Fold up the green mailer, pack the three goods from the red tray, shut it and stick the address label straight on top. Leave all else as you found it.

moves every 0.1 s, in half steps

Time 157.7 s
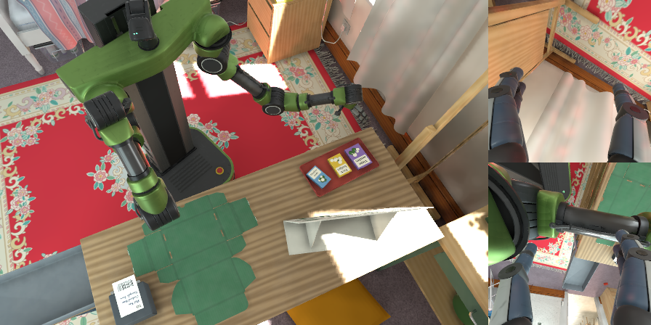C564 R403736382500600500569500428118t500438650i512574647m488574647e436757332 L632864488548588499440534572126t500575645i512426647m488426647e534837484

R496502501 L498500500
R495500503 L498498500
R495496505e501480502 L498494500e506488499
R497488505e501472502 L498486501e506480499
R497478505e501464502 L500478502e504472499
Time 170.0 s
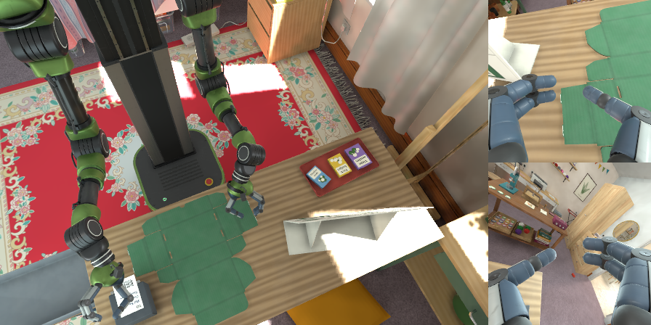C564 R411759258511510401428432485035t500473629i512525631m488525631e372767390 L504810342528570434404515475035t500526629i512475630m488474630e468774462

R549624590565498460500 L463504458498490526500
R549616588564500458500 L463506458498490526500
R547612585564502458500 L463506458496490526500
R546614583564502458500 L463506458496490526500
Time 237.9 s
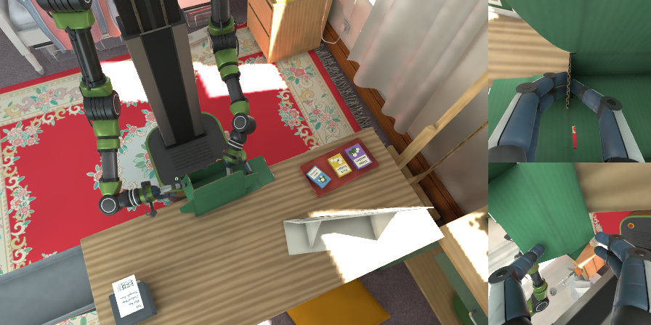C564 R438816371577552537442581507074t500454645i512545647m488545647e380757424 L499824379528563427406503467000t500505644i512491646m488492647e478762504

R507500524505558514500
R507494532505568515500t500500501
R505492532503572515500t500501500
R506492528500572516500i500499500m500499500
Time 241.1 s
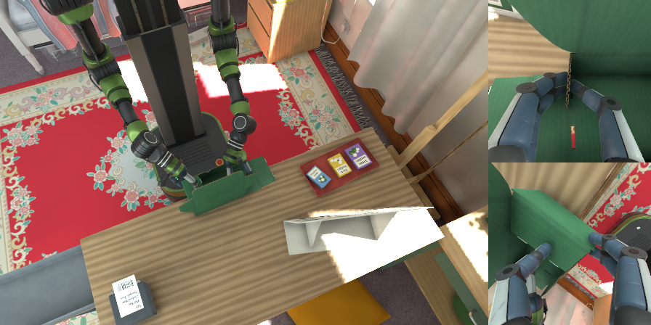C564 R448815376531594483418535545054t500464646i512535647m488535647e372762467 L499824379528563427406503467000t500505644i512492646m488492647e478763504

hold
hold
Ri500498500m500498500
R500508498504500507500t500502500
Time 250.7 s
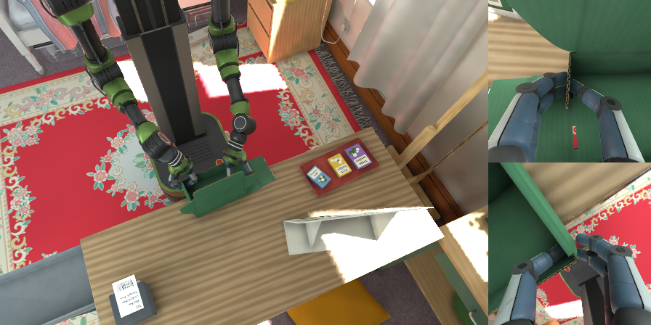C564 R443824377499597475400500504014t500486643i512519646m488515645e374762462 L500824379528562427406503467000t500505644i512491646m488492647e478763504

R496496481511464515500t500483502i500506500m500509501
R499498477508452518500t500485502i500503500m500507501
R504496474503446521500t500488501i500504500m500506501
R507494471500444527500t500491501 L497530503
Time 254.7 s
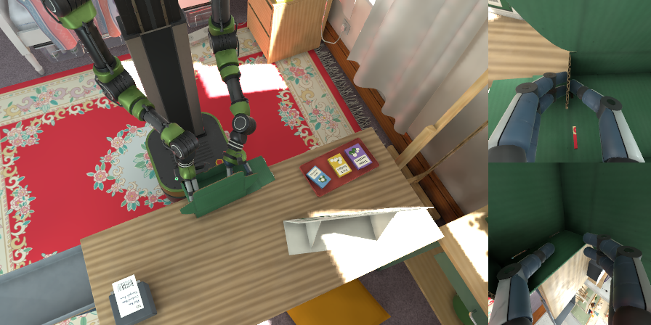C564 R453817361516567427534427441038t500471644i512526646m488526646e386762449 L500824379528562427406503467000t500505643i512491646m488492647e478763504

R498516493509498504500
R498518493511498505500t500510498i500492499m500491499
R497522495513498505500t500496502i500502501m500497500
Rt500488505i500509503m500501502
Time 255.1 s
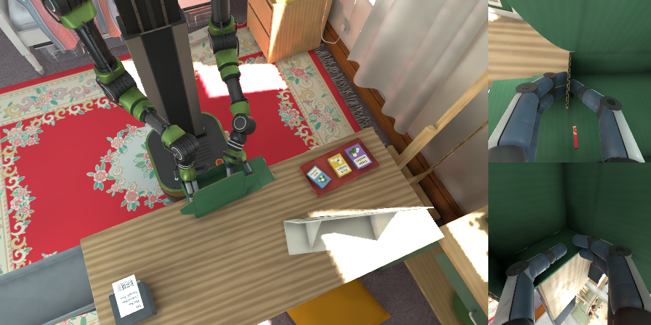C564 R453817361516570430536430438014t500487640i512513643m488522644e388761447 L499824379528562427406503467000t500505644i512491646m488492647e478762503

R497520495508500502500t500487504i500509502m500502502
Rt500489503i500507502
Rt500492502i500504501m500499501
Ri500503501m500498501
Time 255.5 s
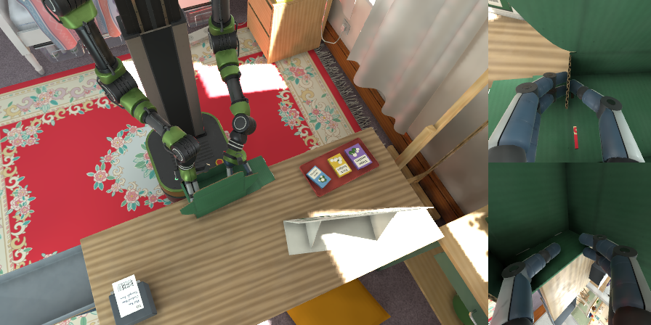C564 R454818361516571432537431437031t500477644i512523646m488527645e388761447 L500824379528562427406503467000t500505643i512491646m488492647e478763503

Rm500498501
Rt500494501
R495514497502502500500i500501500m500498501
R495510495496506499500i500502500m500499501 L497530503
R496506493488510497500t500494501i500504500m500501500
R498502491484512496500t500494501i500505500m500502500
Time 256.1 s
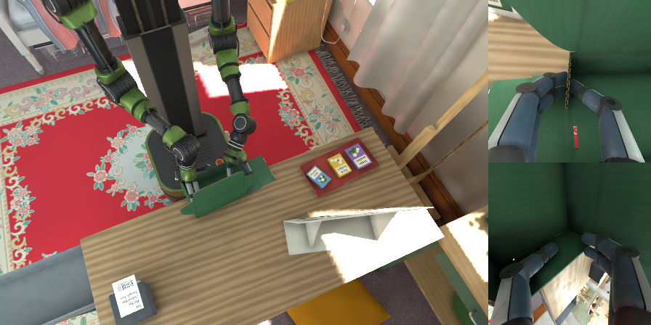C564 R454818360514568428534429439038t500473644i512527647m488529646e388762447 L500824379528562427406503467000t500505643i512491646m488492647e478763503

R500498492484512496500t500495501i500505500m500502500
R500498492486508497500t500495501
R498500489 L499530504
hold
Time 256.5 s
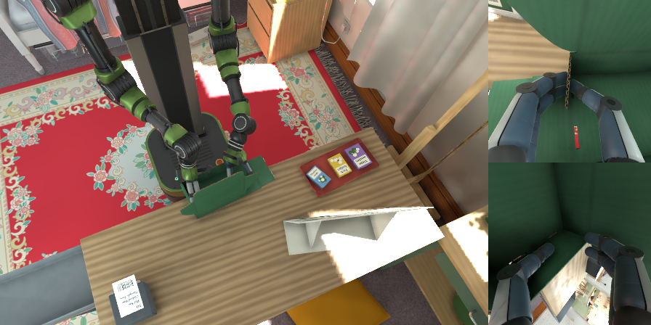C564 R454817359513563423531424443045t500468645i512530647m488530646e387762448 L500824379528562427406503467000t500505643i512491646m488492647e478763504

R498504493498502500500t500498501
Rt500499501
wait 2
R495512497
R495518497
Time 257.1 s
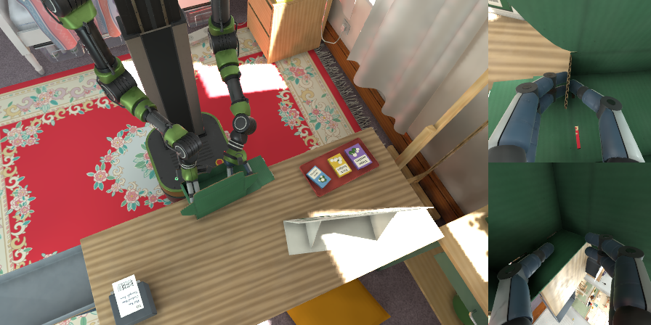C564 R454817359512562423531424443046t500468646i512531647m488530646e388762448 L500824379528562427406503467000t500505643i512491646m488491647e478763504

R495522497t500499500
R495522495t500499500
R493522494t500499500
R493522496
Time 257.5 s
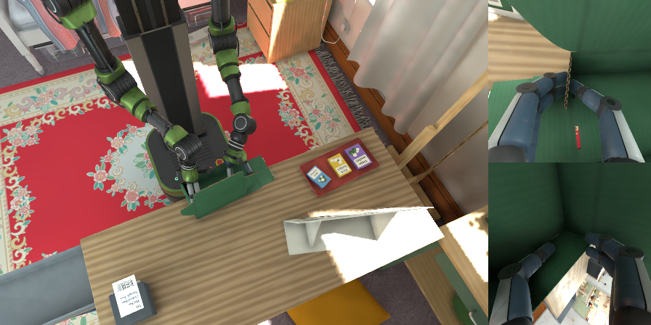C564 R454820359513562423531423443045t500469646i512531647m488532646e388762448 L500824379528562427406503467000t500505643i512491646m488491647e478763503

R493524496
R493524496m500497500
R493524496t500497500m500495500
Rm500492500
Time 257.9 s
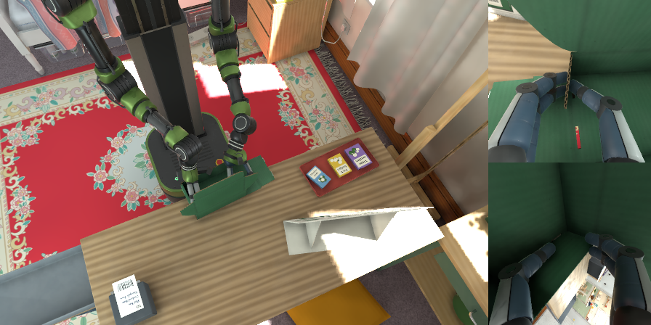C564 R454821359512562422530423444046t500470645i512531647m488537646e388762448 L500824379528562427406503467000t500505643i512491646m488491647e478762503

Rt500496501m500491501
Rt500502500i500498500m500497501
Rt500505499i500496499m500495500
hold
hold
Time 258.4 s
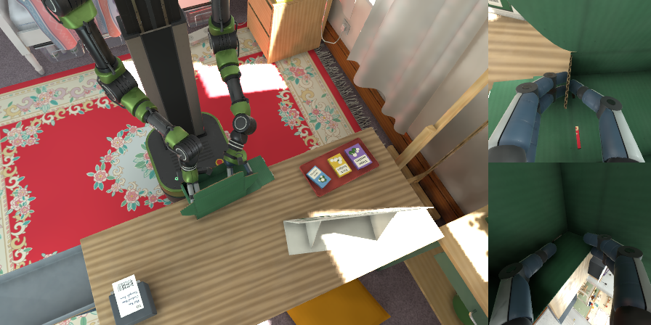C564 R454821359512562423530424443044t500472645i512528646m488539646e388762447 L500824379528562427406503467000t500505643i512491646m488491647e478763503

hold
R492514498507498504500
R492514498513496505500
R492512498519496507500
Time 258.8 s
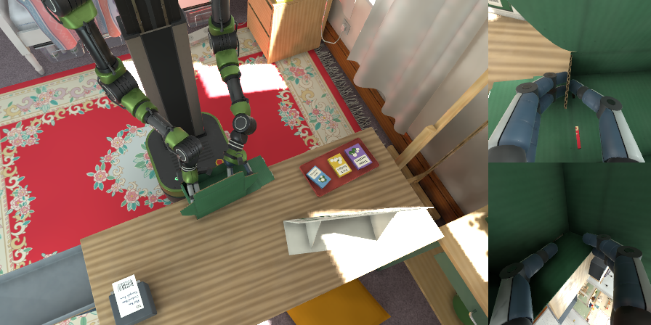C564 R454821359512565425532426441043t500474644i512527646m488541646e389761447 L500824379528562427406503467000t500505643i512491646m488491647e478763503

R492510498523494508500t500502500
R492510498524496510500
R492510498526494510500
R492510498526496510500
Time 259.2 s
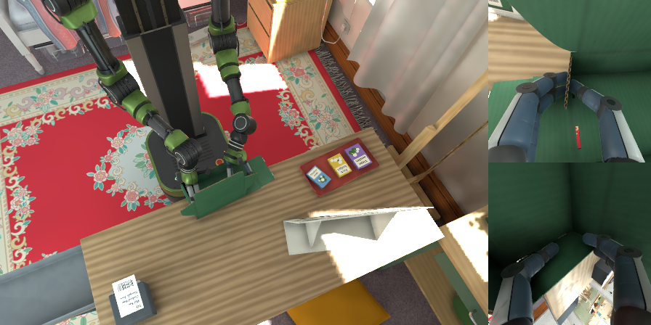C564 R454821359512573433536434434043t500475645i512527646m488543646e391761444 L500824379528562427406503467000t500505643i512491646m488491647e478763503

R492512498526496510500
R492514498520496509500
hold
hold
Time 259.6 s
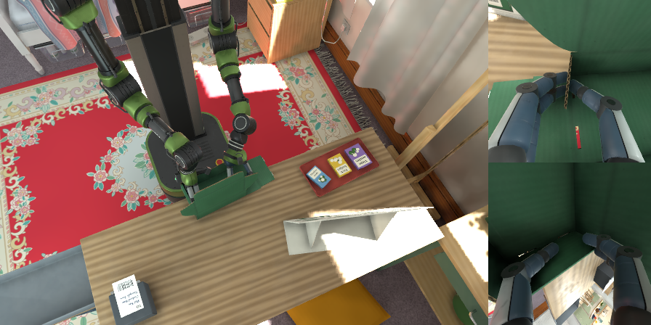C564 R453820360511578438540440431044t500475645i512527646m488545646e393760442 L500824379528562427406503467000t500505643i512491646m488491647e478763503

R493518496509500504500
hold
hold
R495518495513500507500
R496516493519500509500t500499500
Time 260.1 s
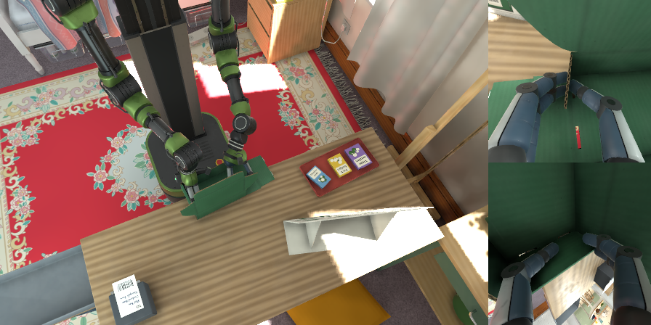C564 R453820360511579440540441430044t500475645i512527646m488545645e393760442 L500824379528562427406503467000t500505643i512491646m488491647e478763503

R496516489522500511500t500495501i500502501m500487501
R496516489524500512500t500493501i500503501m500485501
R496518489524500512500t500493501i500503501m500482501
R496520489524500510500t500499500i500499500m500495502
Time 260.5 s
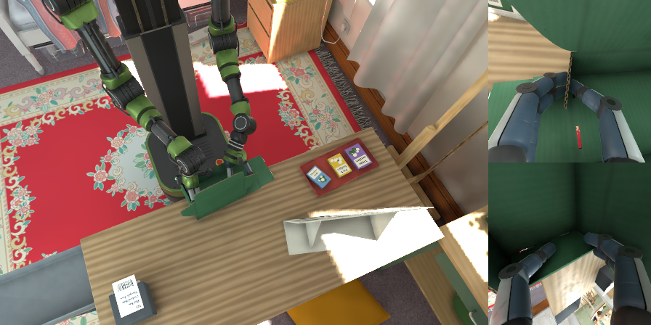C564 R454819359508584446543448426049t500469646i512529647m488542645e397759437 L500824379528562427406503467000t500505643i512491646m488491647e479762503

R496522489524500510500t500506499i500496499m500495501
R495524488524500510500t500508498i500495499m500495501
R496522491520500509500t500504499i500497499
Rt500502499m500490502
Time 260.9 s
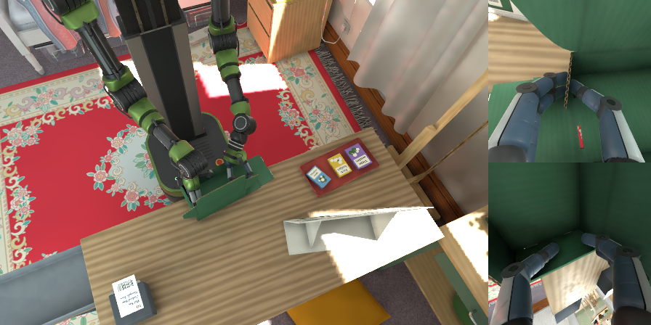C564 R454818358505587452545455423043t500476644i512525646m488547644e400757434 L500824379528562427406503467000t500505643i512491646m488491647e479763503

R496524493i500499500m500489502
R496524493514502503500t500502499i500498500m500488502
Rt500501500i500499500m500489502
Rt500499500m500490502
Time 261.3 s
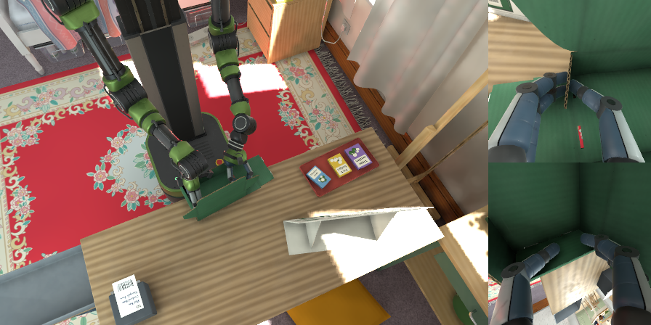C564 R454818358505588453545456422041t500477644i512524645m488546644e400757433 L500824379528562427406503467000t500505643i512491646m488491647e479763503

Rt500498501i500502500m500491502
Rt500497501i500503500m500492502
R495518497499502498500t500497501
R497504503477504486500t500496501i500503501m500489503
R496492507459514476500t500492501i500507501m500489502
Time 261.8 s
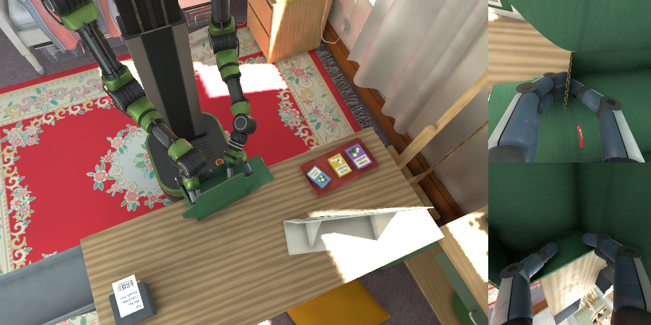C564 R454818358508583446543448426045t500473645i512527646m488543646e398758435 L500825379528563427406503467000t500505643i512491646m488491647e478763503

R494482509451532472500t500492501i500507501m500489501 L497530505
R494480509457550473500t500490500i500507500m500495500
R492488506471564477500m500499500
R489498504489572479500t500497500
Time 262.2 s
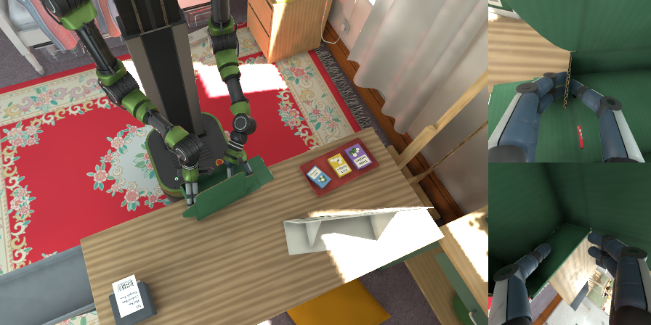C564 R453815359500568426513427433055t500462645i512535646m488535647e390761445 L500825379528562427406503467000t500505643i512491646m488491647e478763504

R485506503504574476500i500501500
R481512504517574473500t500503500i500498500m500498500
R478518507525570471500t500511498i500492499m500492499
R475518510531568466500t500505500i500495500m500495500
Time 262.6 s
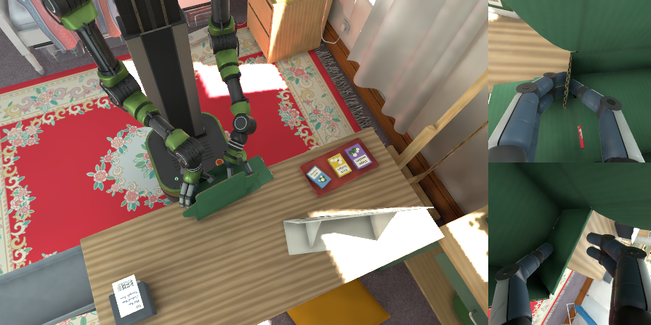C564 R449817360481575437472435430046t500468645i512531646m488531646e392760443 L500825379528562427406503467000t500505643i512491646m488491647e478763504

R476520515532564462500t500503500m500497500
R475520517530564460500t500509499i500493499m500492499
R476520521529564457500t500503500i500498500m500498500
R478518522527564457500t500509498i500493499m500493499
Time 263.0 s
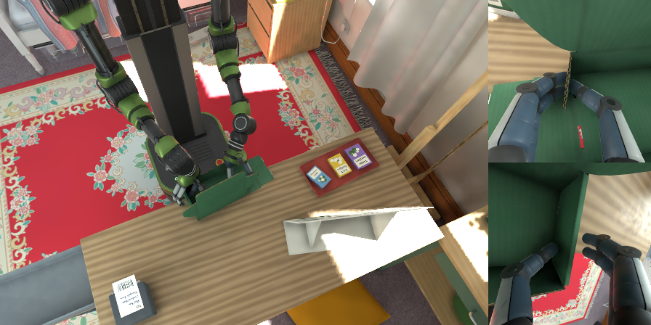C564 R445820364481589459434458438035t500474644i512527646m488526646e390761442 L500825379528562427406503467000t500505643i512491646m488491647e478763504

R480516524526564459500t500500501i500500501m500499500
R482514524523562462500t500506499i500495499m500495499
R484514523522562466500t500512497i500491498m500491498
R486512523520560470500t500512496
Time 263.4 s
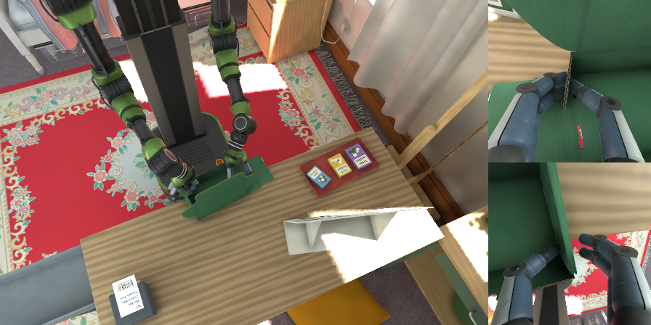C564 R443822368490597478409482463022t500481643i512520645m488519645e385762446 L500825379528562427406503467000t500505643i512491646m488491647e478763504

R487510521519558474500
R489508520518556477500t500503499i500499500m500499500
R492508517519554480500t500494504i500505503m500505503
R495508511518552484500t500495503i500504502m500504502
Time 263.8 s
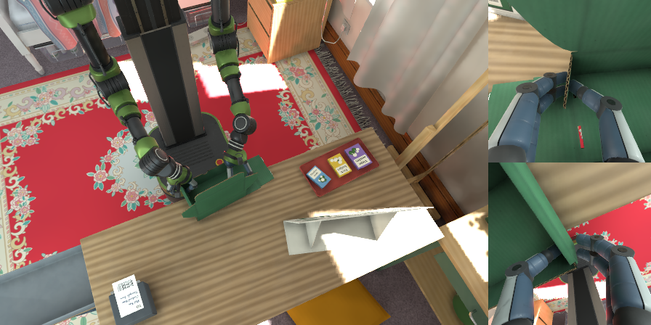C564 R442822372498600491400497494022t500480644i512519646m488519646e382762450 L500825379528562427406503467000t500505643i512491646m488491647e478763504

R501508506518548486500t500505499i500497500m500497500
R503506503514538491500t500516494i500488496m500488496
R502506500510524494500t500519492i500486495m500486495
R500504500t500511495i500492497m500492497
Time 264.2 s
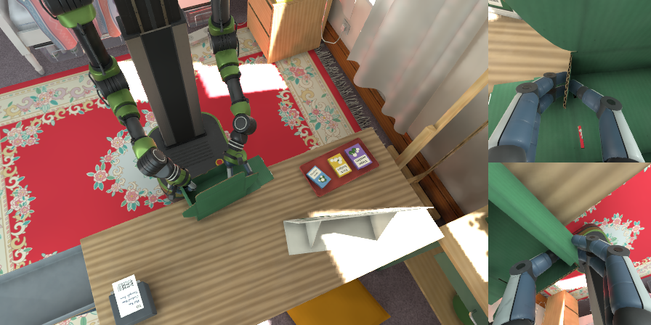C564 R443823373502600499401502515003t500491641i512510643m488511643e381762451 L500825379528562427406503467000t500505643i512491646m488491647e478763504

Rt500490505i500508504m500508504
Rt500486506i500511504m500511504
Rt500485506i500511504m500511504
Rt500491503i500504501m500503501
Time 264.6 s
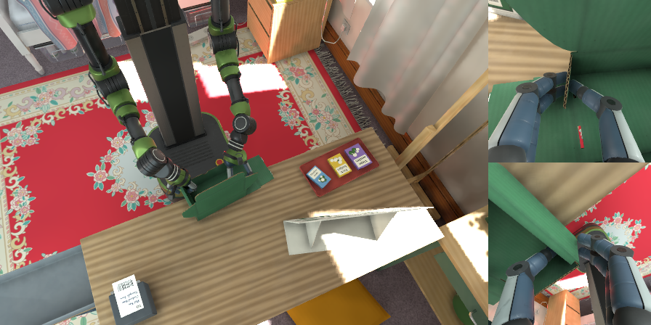C564 R443823373502600499401503516027t500477647i512521647m488521647e381762451 L500825379528562427406503467000t500505643i512491646m488491647e478763504

R498504500i500499500m500499500
Rt500499500m500498499
R499506498t500501499
R499506498t500503499
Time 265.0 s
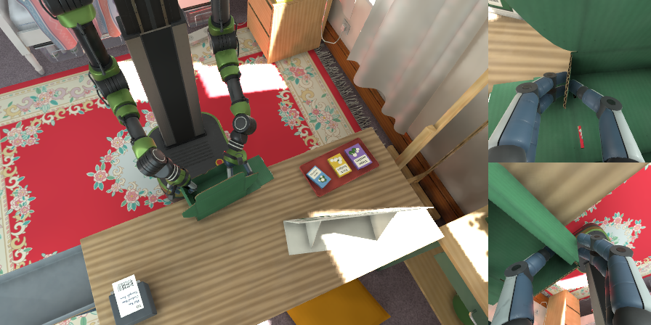C564 R443823373502600499401503516028t500474647i512519647m488519647e381762451 L500825379528562427406503467000t500505643i512491646m488491647e478763504

Rt500504499
Rt500504499
Rt500505499
Rt500505499
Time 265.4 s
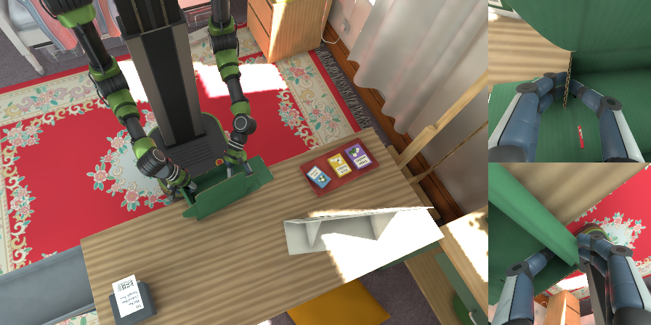C564 R443823373502600499401503516025t500477647i512519647m488519647e381762451 L500825379528562427406503467000t500505643i512491646m488491647e478763504

Rt500505499
Rt500505498
hold
hold
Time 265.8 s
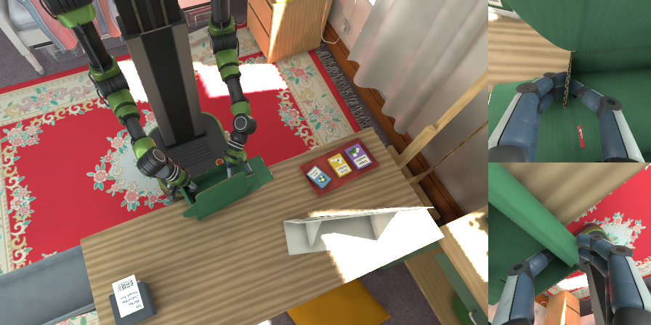C564 R443823373502600499401503516022t500480645i512519647m488519647e381762451 L500825379528562427406503467000t500505643i512491646m488491647e478763504

Rt500503499
R498502500501504504500t500502499i500498499m500499499
R502502500504514511500t500507498i500494498m500495498
R508500500506524520500t500513495i500489496m500490497
